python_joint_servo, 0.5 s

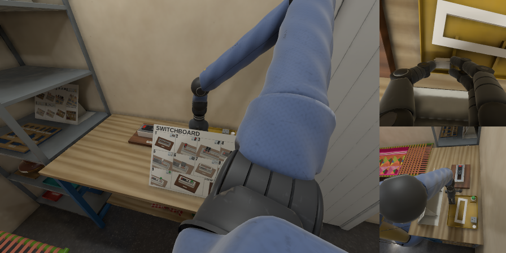R joints 0 122 -35 127 -44 8 -81, 409 -657 48, 1 1 -100, -93 -36 -1, 30, tips 0 -27 176, 15 26 178, -15 26 178. Torso joints 637. Head -58 36. Camera 99 -82 649, 43 -68 -59, -84 -54 0
arm.servo_j([0.001, 2.133, -0.607, 2.211, -0.771, 0.136, -1.421])
arm.gripper.move(0.030)
arm.move_thumb(0.000, -0.027, 0.176)
arm.move_index(0.015, 0.026, 0.178)
arm.move_middle(-0.015, 0.026, 0.178)
torso.move(0.637)
head.move(-1.004, 0.625)

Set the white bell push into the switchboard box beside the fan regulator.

arm.servo_j([0.008, 2.142, -0.609, 2.213, -0.771, 0.145, -1.428])
arm.gripper.move(0.052)
arm.move_thumb(0.000, -0.038, 0.176)
arm.move_index(0.015, 0.037, 0.178)
arm.move_middle(-0.015, 0.037, 0.178)
head.move(-1.002, 0.625)
